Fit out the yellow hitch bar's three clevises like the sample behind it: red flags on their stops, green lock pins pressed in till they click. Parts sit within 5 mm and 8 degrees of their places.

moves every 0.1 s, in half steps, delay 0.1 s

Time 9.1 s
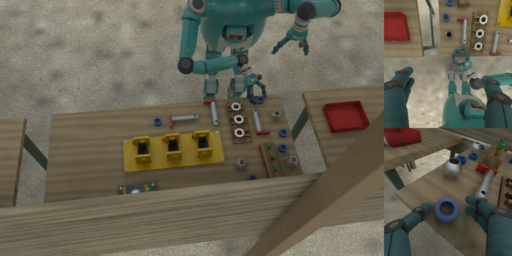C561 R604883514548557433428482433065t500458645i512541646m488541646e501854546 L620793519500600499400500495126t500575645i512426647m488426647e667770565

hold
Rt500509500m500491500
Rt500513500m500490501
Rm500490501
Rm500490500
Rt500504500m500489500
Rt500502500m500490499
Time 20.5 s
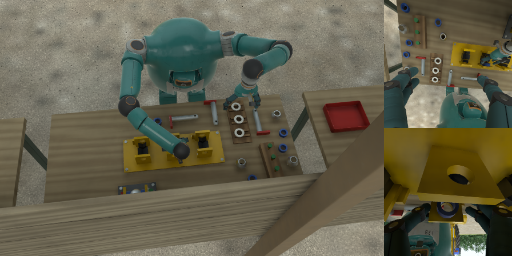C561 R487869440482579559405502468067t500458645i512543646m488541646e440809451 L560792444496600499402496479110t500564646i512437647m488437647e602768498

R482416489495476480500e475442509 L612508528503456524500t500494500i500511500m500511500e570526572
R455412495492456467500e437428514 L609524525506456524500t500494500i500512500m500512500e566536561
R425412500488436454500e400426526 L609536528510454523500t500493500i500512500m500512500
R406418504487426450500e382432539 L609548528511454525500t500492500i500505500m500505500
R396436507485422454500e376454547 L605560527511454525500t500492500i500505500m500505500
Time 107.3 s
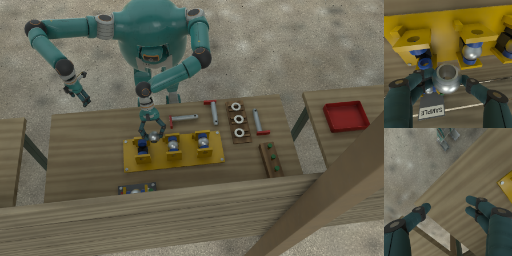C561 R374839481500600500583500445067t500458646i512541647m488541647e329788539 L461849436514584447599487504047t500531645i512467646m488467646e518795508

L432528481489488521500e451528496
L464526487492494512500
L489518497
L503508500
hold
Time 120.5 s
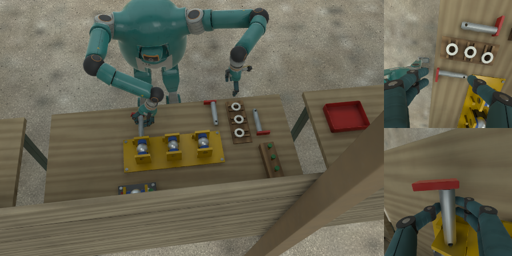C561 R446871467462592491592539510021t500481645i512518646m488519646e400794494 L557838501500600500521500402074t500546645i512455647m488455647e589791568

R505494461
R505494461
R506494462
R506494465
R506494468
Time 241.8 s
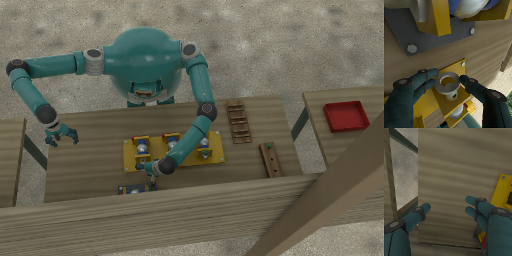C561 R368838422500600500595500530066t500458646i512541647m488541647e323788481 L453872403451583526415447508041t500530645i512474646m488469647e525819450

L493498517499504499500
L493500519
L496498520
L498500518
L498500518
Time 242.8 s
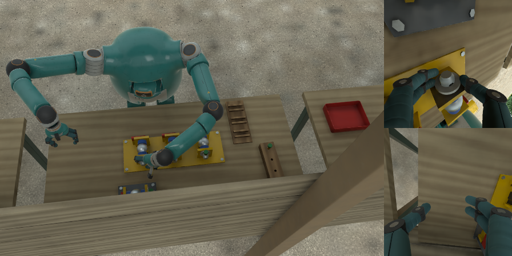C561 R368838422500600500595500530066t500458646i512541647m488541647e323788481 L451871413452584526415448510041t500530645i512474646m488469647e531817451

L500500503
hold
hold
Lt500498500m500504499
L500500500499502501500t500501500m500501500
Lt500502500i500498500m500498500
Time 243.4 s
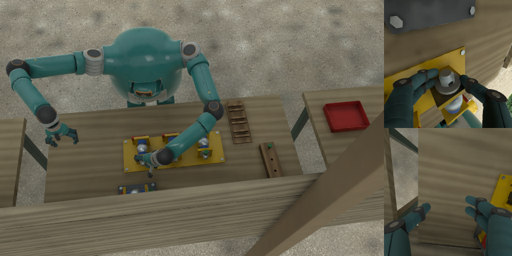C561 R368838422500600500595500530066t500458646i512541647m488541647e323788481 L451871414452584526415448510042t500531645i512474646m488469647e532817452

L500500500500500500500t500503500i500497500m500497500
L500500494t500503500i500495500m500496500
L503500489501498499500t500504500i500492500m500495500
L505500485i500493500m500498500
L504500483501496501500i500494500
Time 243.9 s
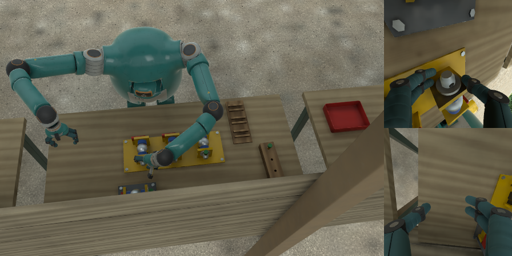C561 R368838422500600500595500530066t500458646i512541647m488541647e323788481 L451871412452584526415448510052t500535645i512468646m488464647e531818451

L502500490
L500500497500500500500t500501500
L500500500
hold
hold
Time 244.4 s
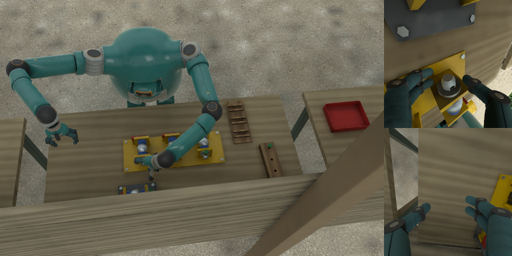C561 R368838422500600500595500530066t500458646i512541647m488541647e323788481 L451871410451584525415448509055t500537645i512464646m488464647e530818451

hold
Lt500492500i500508500m500509500
Lt500498500i500501500m500502500
Lt500491499i500507500m500507499
Lt500495500m500506500
Lm500505500
Lt500496500i500505500m500505500
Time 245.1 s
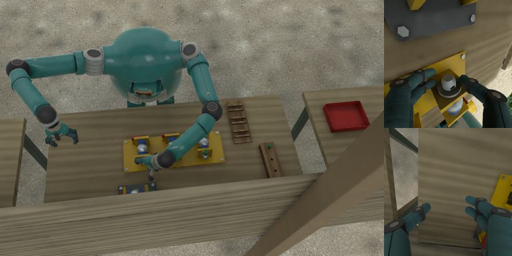C561 R368838422500600500595500530066t500458646i512541647m488541647e323788481 L452871410451584525415448509042t500529645i512470646m488471646e530818451

Lt500497500i500504500
Lt500495499m500504499
Lt500487496i500509498m500510497
Lt500497500i500502500m500503500
Lt500503501m500498501
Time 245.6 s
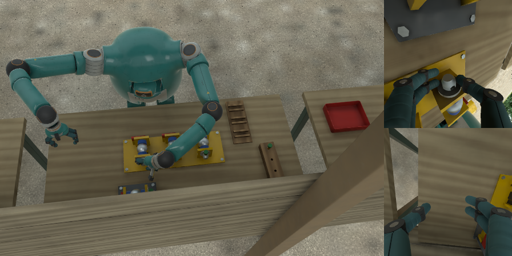C561 R368838422500600500595500530066t500458646i512541647m488541647e323788481 L452871410451584525415448509028t500522644i512476646m488478646e530818451

L501500501t500506502i500497501
L501500504
L500500506t500502500
L498500510
L498500513t500499500
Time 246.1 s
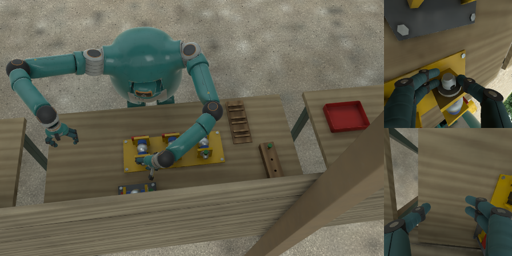C561 R368838422500600500595500530066t500458646i512541647m488541647e323788481 L452871411451584525415448509032t500526646i512476646m488476647e531818451

L500500508
L500500500
L500500494
L500500492
L500500492
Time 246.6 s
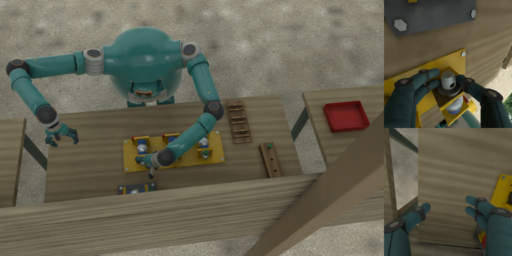C561 R368838422500600500595500530066t500458646i512541647m488541647e323788481 L451872412451584525415448509032t500525646i512476646m488476647e532818451

hold
hold
hold
L504492499t500502500i500498500m500498500
L512482495
L525462491t500502500
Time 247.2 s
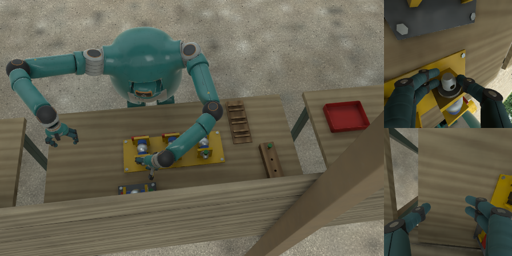C561 R368838422500600500595500530066t500458646i512541647m488541647e323788481 L452871411451584525415448509032t500525646i512476646m488476647e531818451

L540446494500498497500
L559436500502492493500e540452515
L575434508505486490500e551450521
L594442515506482486500e561448531
L608450518508480482500e566454540
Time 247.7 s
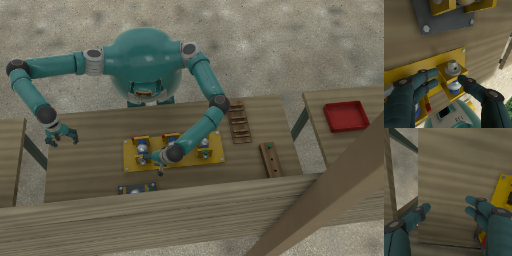C561 R368838422500600500595500530066t500458646i512541647m488541647e323788481 L464857410454585524413452503035t500527646i512474646m488474647e540808455

L616458522507478481500
L619470522507476481500
L622472522505476482500
L622480522505476482500
L625484522504476480500
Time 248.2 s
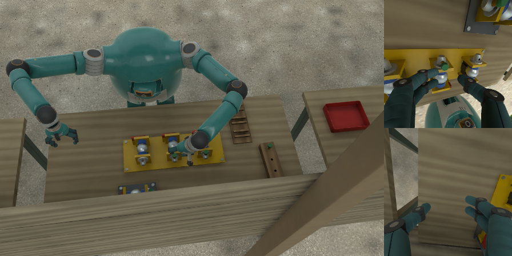C561 R368838422500600500595500530066t500458646i512541647m488541647e323788481 L495847416463591519408467482035t500527646i512474646m488474647e558799467

L625488522504476480500e548478556
L619490522504476483500e544480557
L615494520502476485500e537486550
L617498519501476483500
L621498520501476483500
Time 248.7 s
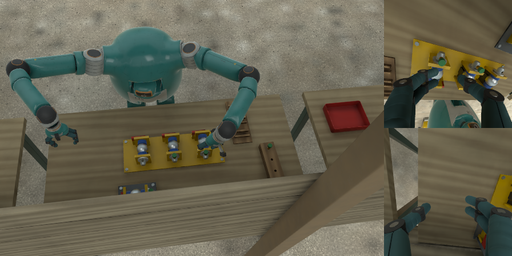C561 R368838422500600500595500530066t500458646i512541647m488541647e323788481 L528844421474595515410482460035t500527646i512474646m488474647e571794482

L623504523501474483500
L626506523500474482500
L625508522498474483500
L625512522498474483500
L622518522498474483500e515498540
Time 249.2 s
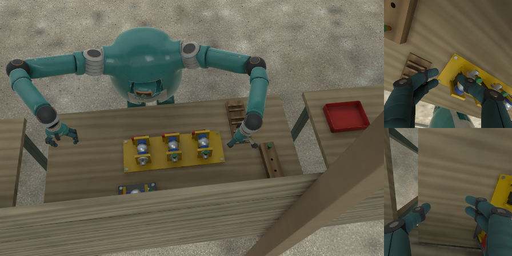C561 R368838422500600500595500530066t500458646i512541647m488541647e323788481 L562845427486599509421494439035t500527646i512474646m488474647e579794496

L621522520497474484500
L615526520495474486500
L607534520496474487500
L593542516496478487500
L577546514496482490500
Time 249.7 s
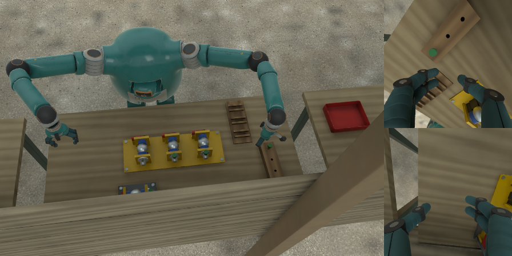C561 R368838422500600500595500530066t500458646i512541647m488541647e323788481 L593851432497600505438502422035t500527646i512474646m488474647e582795504

L545536508497490494500
L517524504499496496500
L503512500
L500504500
hold
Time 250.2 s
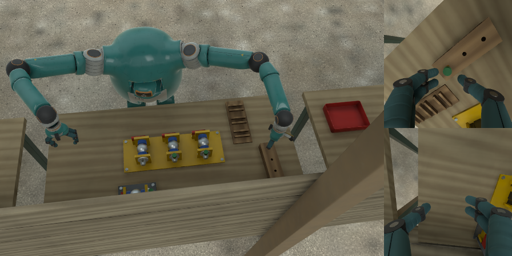C561 R368838422500600500595500530066t500458646i512541647m488541647e323788481 L604859434502600503445503417036t500527646i512474646m488474647e584798505

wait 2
L499512501t500497500i500501500m500502500
L499524501t500490497i500507498m500508498
L498536504t500496499i500502500m500503500
L500538503t500489497i500509498m500509498
L500530503t500504501i500499501m500498501
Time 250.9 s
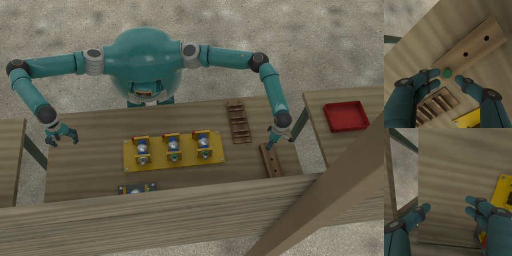C561 R368838422500600500595500530066t500458646i512541647m488541647e323788481 L604864434502600503445503417025t500521644i512478645m488479646e584799505

L500518500
L500510500t500506502
hold
hold
hold
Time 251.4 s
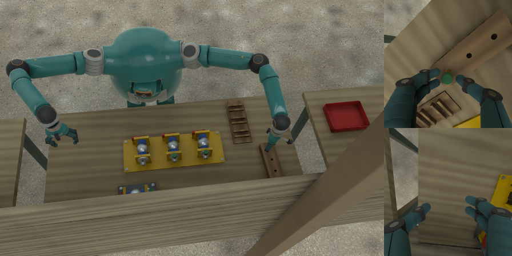C561 R368838422500600500595500530066t500458646i512541647m488541647e323788481 L604869435502600503445503417029t500524645i512478646m488477647e584800505

hold
hold
Lt500497500i500503500m500503500
Lt500495500i500504500m500505500
Lt500495500i500505500
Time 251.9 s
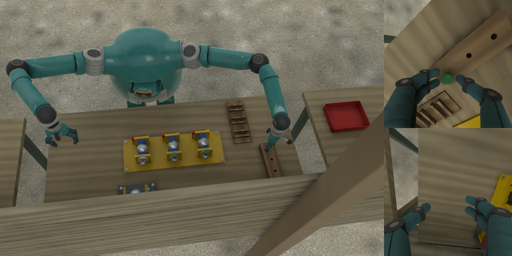C561 R368838422500600500595500530066t500458646i512541647m488541647e323788481 L604869435502600503445503417028t500523645i512478646m488478647e584800505

Lt500495500i500505500m500505500
Lt500495500i500505500m500505500
Lt500495500i500505500m500505500
Lt500495500i500505500m500505500
Lt500494498i500504499m500504499
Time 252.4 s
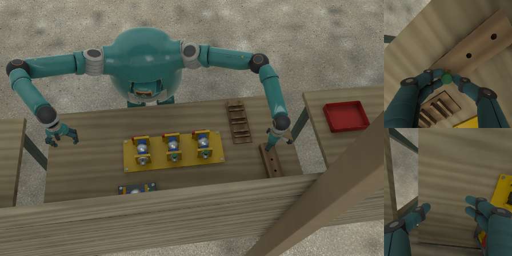C561 R368838422500600500595500530066t500458646i512541647m488541647e323788481 L604869435502600503445503417014t500516646i512485647m488485647e584800505

Lt500482491i500513494m500514494
Lt500471483i500522489m500522489
L500498500t500469481i500524488m500525487
L500494500i500525488m500525488
L499486499
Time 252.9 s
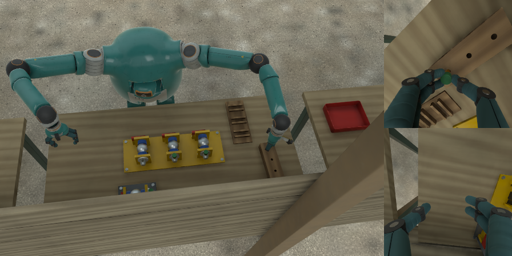C561 R368838422500600500595500530066t500458646i512541647m488541647e323788481 L604869435502600503445503417010t500513644i512486646m488486646e584800505

L499470499
L494452500500502500500t500471483
L479438498500508500500
L454432493500514500500
L417428489501520501500e493474504
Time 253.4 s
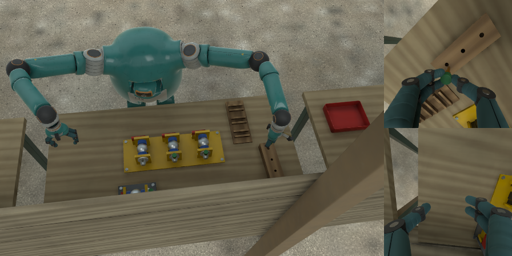C561 R368838422500600500595500530066t500458646i512541647m488541647e323788481 L601857434502600502442503419010t500513644i512486646m488486646e584798506

L389432484501528501500e490472495
L375442481500530500500
L373454482499530501500
L372464484500530503500
L371470482501530501500
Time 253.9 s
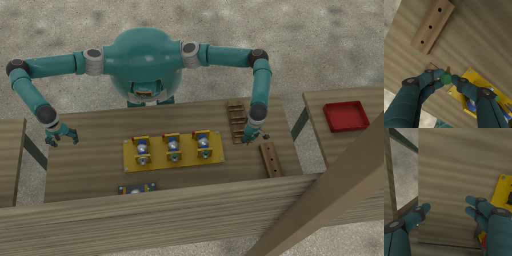C561 R368838422500600500595500530066t500458646i512541647m488541647e323788481 L571842430503600501423503436010t500513644i512486646m488486646e582792504

L369476481501528501500e473484449
L366480480501528501500e466484442
L368482482500528503500e462484440
L371488482501530501500e456488437
L369488481499530501500e447488429
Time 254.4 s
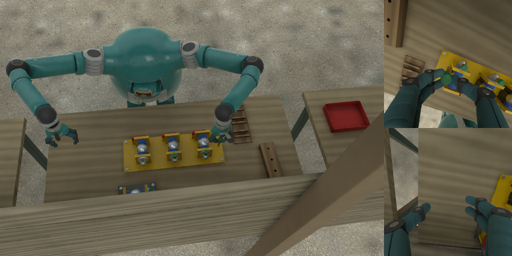C561 R368838422500600500595500530066t500458646i512541647m488541647e323788481 L536836426502600501409503459010t500513644i512486646m488486646e574788490

L366496480500528500500e440490428
L366496480499528501500e431490430
L368500482501530501500e423494430
L368502482501530501500e417494435
L368504482499528501500
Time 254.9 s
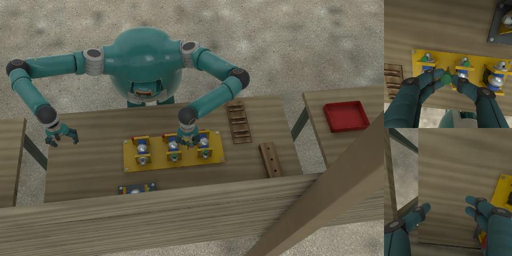C561 R368838422500600500595500530066t500458646i512541647m488541647e323788481 L500835421503600501401503485010t500513644i512486646m488486646e557785471

L364510480499530501500
L358514480499532501500
L362522482500530500500
L373528482500528500500
L400536485499522501500
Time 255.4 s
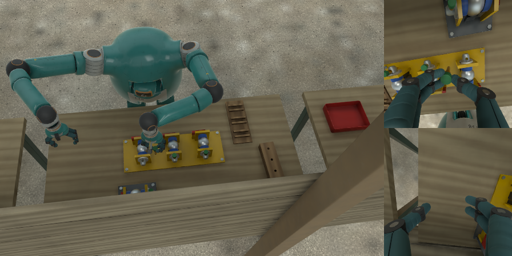C561 R368838422500600500595500530066t500458646i512541647m488541647e323788481 L463839416504600500401503513010t500513644i512486646m488486646e528787455

L428538492499516501500
L463534495499508501500
L487522498
L501510499
L503504500i500526487m500525487
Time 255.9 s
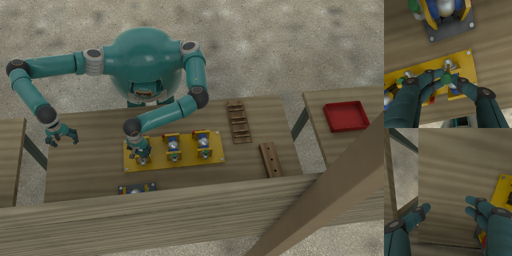C561 R368838422500600500595500530066t500458646i512541647m488541647e323788481 L450847414503600499403503523010t500513644i512486646m488486646e514792451

hold
L500500500
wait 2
L499504501499500496500
L497510503499500493500
L494516503498500491500
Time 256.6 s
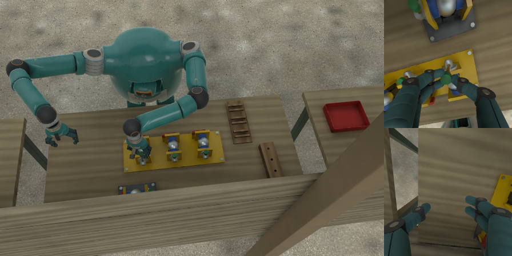C561 R368838422500600500595500530066t500458646i512541647m488541647e323788481 L450848414505600499403505523010t500513644i512486646m488486646e514792451

L496520501497500494500
L499520501499500496500
L501520501
L500522500
L500526500
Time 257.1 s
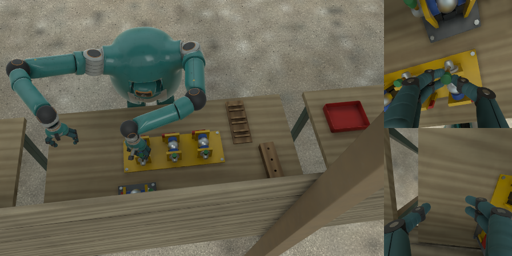C561 R368838422500600500595500530066t500458646i512541647m488541647e323788481 L450854414509600498403509523010t500513644i512486646m488486646e511795450

L499530501
L499532501e501508499
L500530500t500472484
L500524500
L500518500
